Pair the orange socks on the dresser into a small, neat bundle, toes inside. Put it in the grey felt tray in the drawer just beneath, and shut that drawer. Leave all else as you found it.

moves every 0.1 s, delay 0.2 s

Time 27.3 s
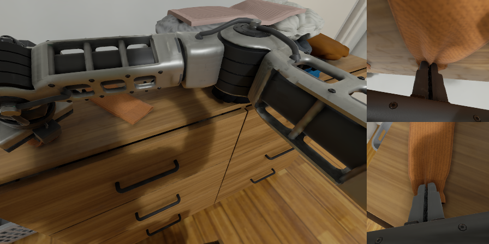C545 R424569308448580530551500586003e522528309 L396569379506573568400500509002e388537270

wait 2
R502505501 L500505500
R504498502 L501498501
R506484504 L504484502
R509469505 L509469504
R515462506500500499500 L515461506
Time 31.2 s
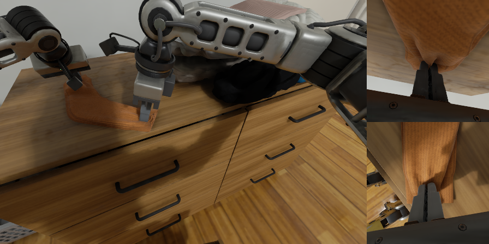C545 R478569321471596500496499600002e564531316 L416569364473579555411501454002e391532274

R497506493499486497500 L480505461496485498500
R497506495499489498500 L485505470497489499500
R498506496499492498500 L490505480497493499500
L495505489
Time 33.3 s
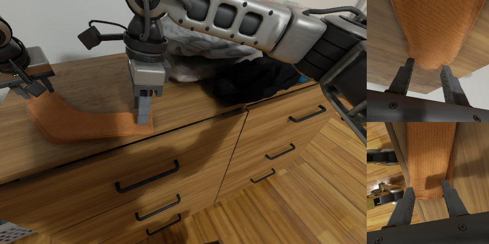C545 R478561317477597493468499595040e560527316 L405563341467586540418496443043e382528261

R548484500519500501495 L503496500485534500500
R548487500519500501500 L502498499486534501500
R544488500518500500500e545492481 L502499499486535501500
R533491500513500500500 L501499499485535500500
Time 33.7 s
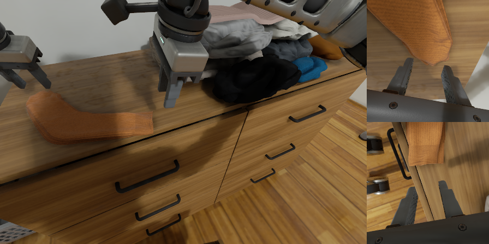C545 R495551317476596516468476592035e577520312 L406559341486594532401488490046e383525261

R521495500508500500500 L501498499485534500504
R510498501504500500500 L500499499486533501500
L500498499488530501500
L500499499490523500500
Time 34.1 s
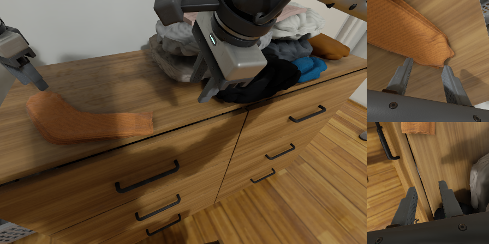C545 R509547317475590536468458585035e592519305 L407559341498599515409492541050e386524266

L500500500494515500500
L500500500497507501500
hold
L499500500500500500500
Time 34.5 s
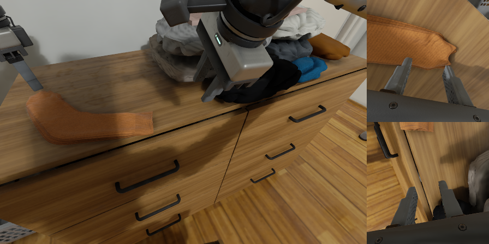C545 R510547317475590537468457584035e592519305 L407558340501600501429500571050e391523272

hold
hold
hold
hold
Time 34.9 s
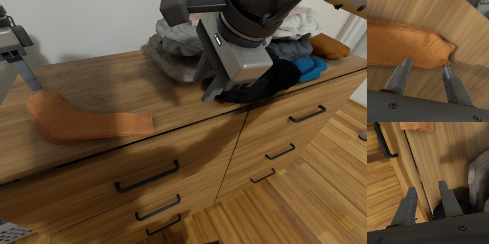C545 R510547317475590537468457584035e592519305 L407558340500600500431500572050e392522273

L500506500
L499513500
L497522501499500499500
L497527502e498508500
L498524502
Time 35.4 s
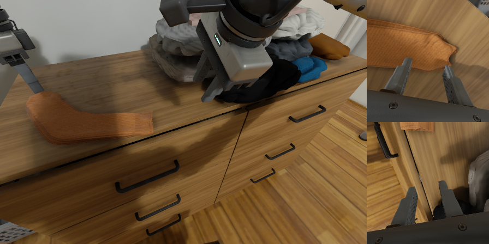C545 R510547317475590537468457584035e592519305 L407561340500600500430500572050e391524272

L499515501500501500500
L499509500
L500506500500500500490
L500506500500500500490
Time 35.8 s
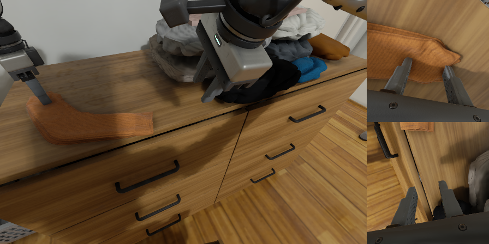C545 R510547317475590537468457584035e592519305 L406570341501600499431502572050e391527272

L499507500499500500490
L499507500499500500490
L499508500499500500490
L499507500499500500490
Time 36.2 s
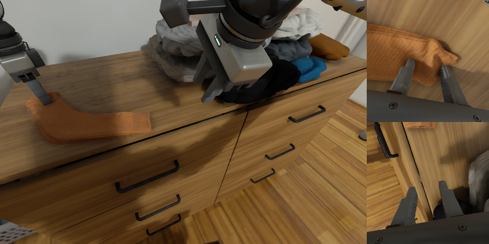C545 R510547317475590537468457584035e592519305 L406570341502600499431502572040e390527272

L499507500499500501490
L499507499500500501490
L499507499500500500490
L499507500499500500490
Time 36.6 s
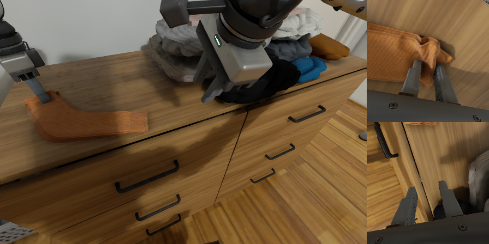C545 R510547317475590537468457584035e592519305 L406570341502600499431502572021e391527273

L499507500499499500494
L499507500499500501495
hold
L499507500500500500500
